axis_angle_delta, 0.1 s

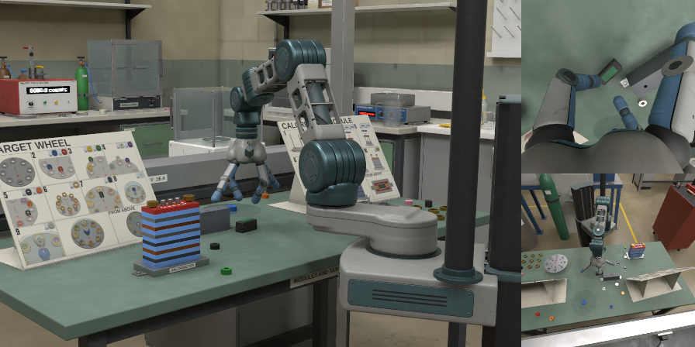R 514 -320 951, -1 0 -100, 92 -39 -1, 36, tips 0 -29 156, 122 0 140, 0 27 156, -122 0 140. Base. Camera -112 1550 1342, 30 -94 -16, -95 -30 1

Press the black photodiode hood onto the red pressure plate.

position: -0.1 0.3 -0.5; rotation: -0.50 -0.31 0.81 0.1; gripper: 5.0; thumb: 0.0 -0.6 0.2; index: 0.2 0.0 -0.2; middle: 0.0 0.8 0.2; ring: -0.2 0.0 -0.2
base: 0.0 0.0 0.0
